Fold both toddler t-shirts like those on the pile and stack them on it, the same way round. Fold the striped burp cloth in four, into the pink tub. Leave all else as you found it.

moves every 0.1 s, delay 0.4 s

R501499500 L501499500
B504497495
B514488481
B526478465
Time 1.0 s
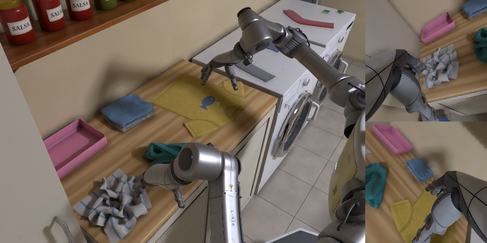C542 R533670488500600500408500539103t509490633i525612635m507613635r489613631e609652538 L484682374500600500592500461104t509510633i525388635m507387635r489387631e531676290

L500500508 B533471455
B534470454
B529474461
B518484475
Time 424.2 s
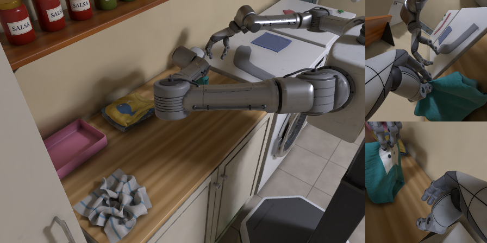C542 R540697588491598485401491506039t514523634i525579635m507579635r488579632e658655597 L512687546490588546447534423000t519450632i527437636m505439636r488445632e492631419

L497484503500502500500t503471483e503475511
L499488503t503471483
L502494501t503471483
Lt503471483
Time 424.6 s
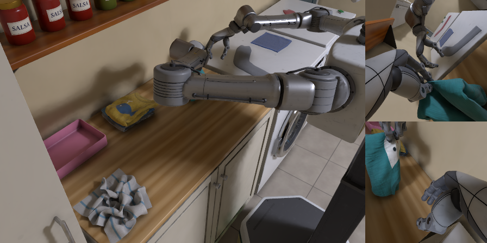C542 R540697588491598485401491506039t514523634i525579635m507579635r488579632e658655597 L510680548491588546445534424000t519450632i527437636m505439636r488445632e492622422

Lt503471483
Lt503471483
Lt503471483
Lt503471483
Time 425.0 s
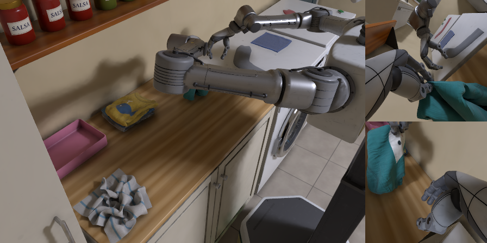C542 R540697588491598485401491506039t514523634i525579635m507579635r488579632e658656597 L509676550492588546444535425000t519450632i527437636m505439636r488445632e493615424

Lt503471483
L503499498t503471483
Lt503471483
Lt503471483
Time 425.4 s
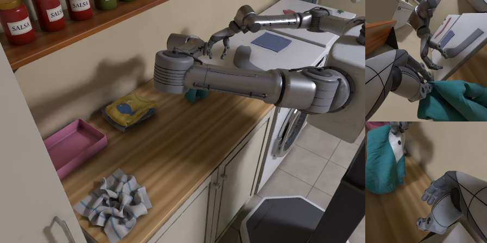C542 R540697588491598485401491506039t514523634i525579635m507579635r488579632e658656597 L509676550492588546444534425000t519450632i527437636m505439636r488445632e493614424

Lt503471483
Lt503471483
Lt503471483
Lt503471483
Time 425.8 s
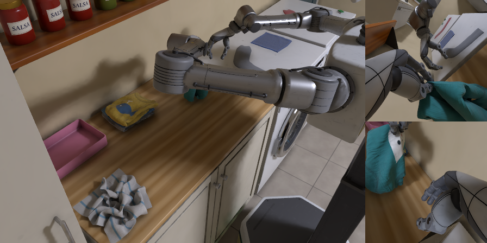C542 R540697588491598485401491506039t514523634i525579635m507579635r488579632e658656597 L509676549492588546444534425000t519450632i527437636m505439636r488445632e493614424

Lt503471483
Lt503471483
Lt503471483
Lt503471483
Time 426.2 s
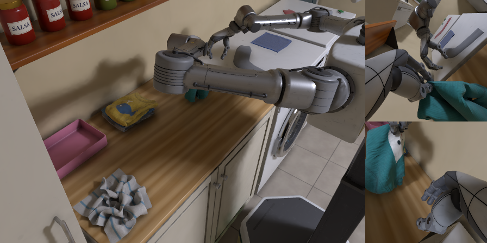C542 R540697588491598485401491506039t514523634i525579635m507579635r488579632e658656597 L509676549492588546444534425000t519450632i527437636m505439636r488445632e493614424

Lt503471483
Lt503471483
Lt503471483
Lt503471483
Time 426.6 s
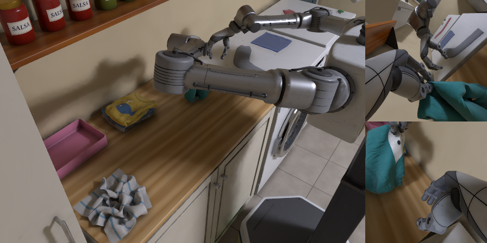C542 R540697588491598485401491506039t514523634i525579635m507579635r488579632e658656597 L509676549492588546444534425000t519450632i527437636m505439636r488445632e493614424

Lt503471483
Lt503471483
Lt503471483
Lt503471483
Lt503471483
Lt503471483
Lt503471483
Lt503471483
R504498496502499500500t500499500m500501500r500501500 Lt503471483
R510498488507497500500 Lt503471483
R515497482511496500500t500498500i500501500r500502500 Lt503471483
R516497479513496500500r500501500 L502499499t503471483
R515498479514495500500t500498500i500502500m500501500r500501500 Lt503471483
R513498478513495500500 Lt503471483
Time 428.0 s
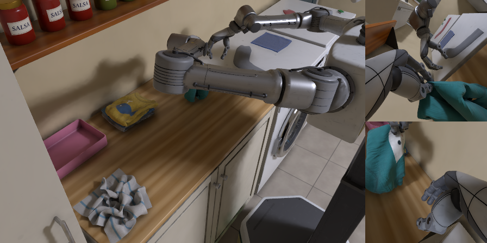C542 R540697588491599486401491506039t514523634i525579635m507579635r488579632e659655597 L509676549492588546444534425000t519450632i527437636m505439636r488445632e493614424

R511498478513495500500t500498500i500502500m500502500r500502500e500499500 Lt503471483
R509498478513495500500e497499500 Lt503471483
R508498479513495499500t500498500i500502500m500502500r500502500e494503499 Lt503471483
R507498479513495499500 Lt503471483
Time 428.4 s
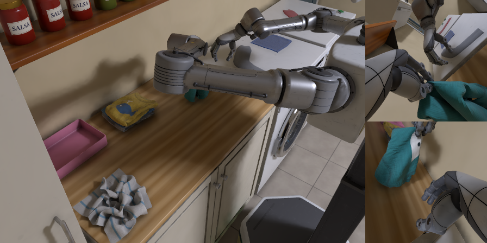C542 R547696580490599504400491498042t514521634i525580635m507580635r488581632e663656597 L509676549492588546444535425000t519450632i527437636m505439636r488445632e493615424

R505497480513495500500t500498500m500502500r500501500 Lt503471483
R504498481513495500500 Lt503471483
R502498481513495500500t500498500i500501500r500502500 Lt503471483
R501498481513495501500 Lt503471483
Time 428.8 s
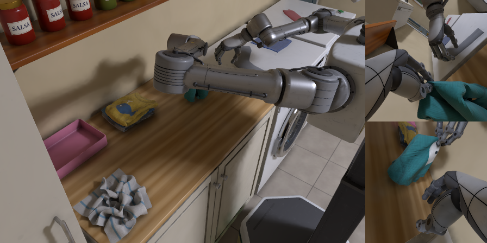C542 R551696572489597523401492489046t514520634i525582635m507582635r488583632e663657597 L509676549492588546444534425000t519450632i527437636m505439636r488445632e493614424

R499498480514494503500i500502500m500501500r500502500 Lt503471483
R497498478514493504500t500499500 Lt503471483
R495498476514493504500t500498500i500502500m500502500r500502500 Lt503471483
R493498476514494504500 Lt503471483
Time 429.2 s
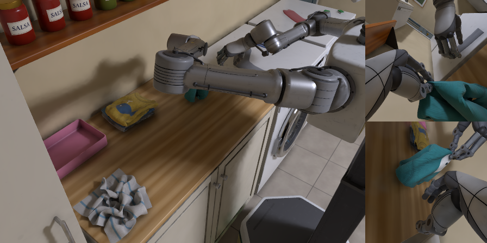C542 R552695565486590541402494480049t513518634i525583635m507584635r488584632e658660596 L509676549492588546444534425000t519450632i527437636m505439636r488445632e493614424

R492498476514494504500t500498500i500502500m500502500 Lt503471483
R492498476514494503500 Lt503471483
R492498476514494503500t500498500i500502500m500502500r500502500e475505491 Lt503471483
R491498476514494504500t500499500e475504491 Lt503471483
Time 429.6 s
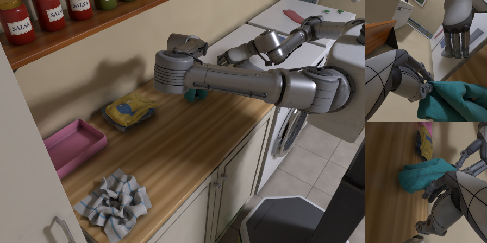C542 R550694557477579557405494470052t513516634i525585635m507585635r488586632e651664593 L509676549492588546444534425000t519450632i527437636m505439636r488445632e493614424

R490498478514493504500t500498500i500502500 Lt503471483
R490499480513493503500t500499500 Lt503471483
R490499483513494504500 Lt503471483
R491499485511495505500 Lt503471483
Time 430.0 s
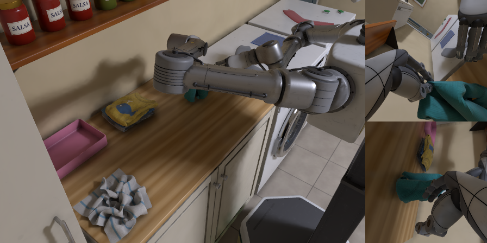C542 R546692547468564569408496460056t513515634i525587635m507587635r488587632e641668588 L509676549492588546444534425000t519450632i527437636m505439636r488445632e493614424

R491499487509496506500 Lt503471483
R491499488509496506500 Lt503471483
R490498489509496506500e488499494 Lt503471483
R489498490509496505500 Lt503471483
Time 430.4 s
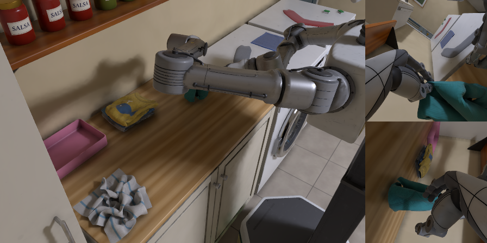C542 R541691539457547577413500451059t512513634i525589635m507588635r488589632e632670584 L509676549492588546444535425000t519450632i527437636m505439636r488445632e493614424

R489499491509496505500 Lt503471483
R489499492509496506500 Lt503471483
R488499493509497506500 Lt503471483
R488499494508496506500 Lt503471483
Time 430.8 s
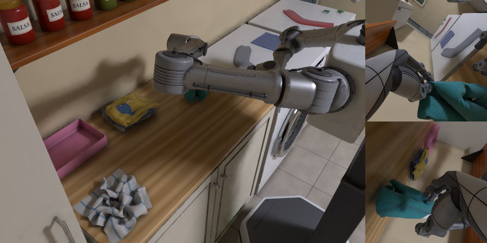C542 R536690533449532580416500446059t512513634i525589635m507588635r488589632e626672581 L509676549492588546444535425000t519450632i527437636m505439636r488445632e493614424

R490499496507496505500 Lt503471483
R495499498504498503500 Lt503471483
Lt503471483
Lt503471483
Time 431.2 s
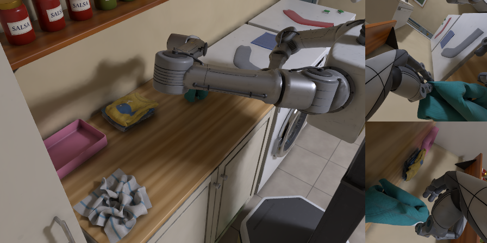C542 R530689530443516580419500442059t512513634i525589635m507588635r488589632e622672578 L509676549492588546444535425000t519450632i527437636m505439636r488445632e493614424

Lt503471483
Lt503471483
Lt503471483
R502499501 Lt503471483
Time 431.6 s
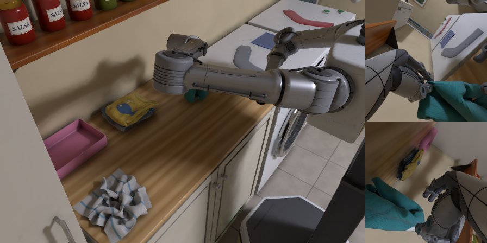C542 R527689529440508579421500439059t512513634i525589635m507588635r488589632e620672577 L509676549492588546444535425000t519450632i527437636m505439636r488445632e493614424

Lt503471483
Lt503471483
Lt503471483
Lt503471483
R501499500t500499500m499501500r500501500 Lt503471483
R499499503t500498500i500501500m499502500r500502500e499494503 Lt503471483
R495499507500498500500t500499500m500501500r500501500 Lt503471483
R494499508t500498500i500503500m500503500r500503500 Lt503471483
R494499508500498500500 Lt503471483
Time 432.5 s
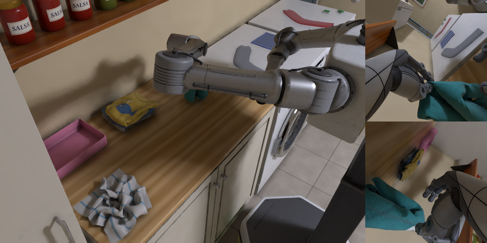C542 R527689529440508579421500439059t512513634i525589635m507588635r488589632e621672577 L509676549492588546444535425000t519450632i527437636m505439636r488445632e493614424

R494499508500498500500t500498500 Lt503471483
R493499509500498500500 Lt503471483
R494499508 Lt503471483
R494499508500499500500 Lt503471483
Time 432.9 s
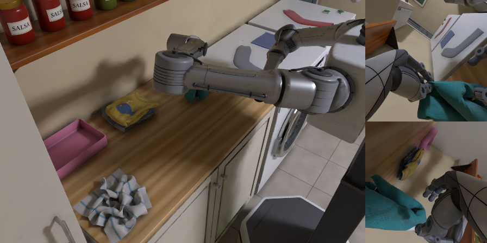C542 R525689531438509578422500438063t512511634i525591635m506591635r488591632e621669579 L509676549492588546444535425000t519450632i527437636m505439636r488445632e493614424

R494499508500499500500 Lt503471483
R494499508e500492504 Lt503471483
R494499507500499500500 Lt503471483
R494499507 Lt503471483
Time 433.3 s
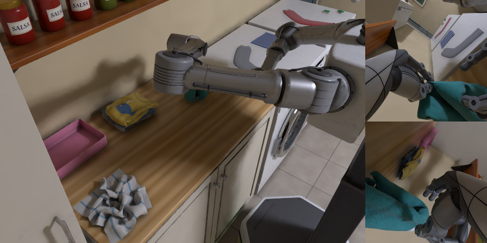C542 R521689535436509577423500436065t512510634i525592635m506592635r488592632e622667581 L509676549492588546444535425000t519450632i527437636m505439636r488445632e493614424

R494498508500499500500 Lt503471483
R495498508 Lt503471483
R497498505500499501500 Lt503471483
Lt503471483
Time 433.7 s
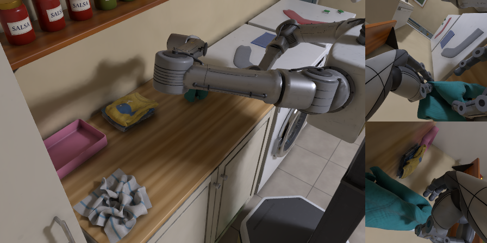C542 R518689538435509576424501435065t512510634i525592635m506592635r488592632e622665582 L509676549492588546444535425000t519450632i527437636m505439636r488445632e493614424

R501499500 Lt503471483
Lt503471483
Lt503471483
Lt503471483
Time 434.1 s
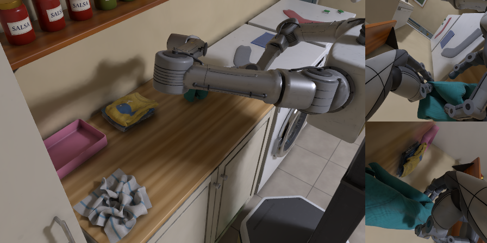C542 R515689541434508575425500434065t512510634i525592635m506592635r488592632e623663583 L509676549492588546444535425000t519450632i527437636m505439636r488445632e493614424

Rt500503500i500497500m500497500r501497500 Lt503471483
R500499500t500506500i499496500m500499500r501494500 Lt503471483
R500500500t500501500i500498500m500499500r500499500 Lt503471483
R500500500t500503500i500497500m500497500r500498500 Lt503471483
R500500501t501504500i500495500m500495500r500496500 Lt503471483
R499500501m500495500 Lt503471483
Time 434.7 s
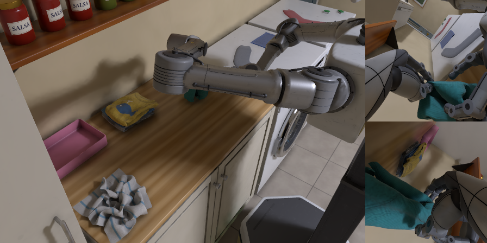C542 R515689541434508575425500434062t512511634i525590635m506590635r489591632e623663583 L509676549492588546444535425000t519450632i527437636m505439636r488445632e493614424

Rt500505500m500498500r500495500 Lt503471483
Rt501513498i500493499m500496499r500495500 Lt503471483
Rt501521496i499488498m500494498r500495500 Lt503471483
Rt502527493i499484497m500490498r500495500 Lt503471483
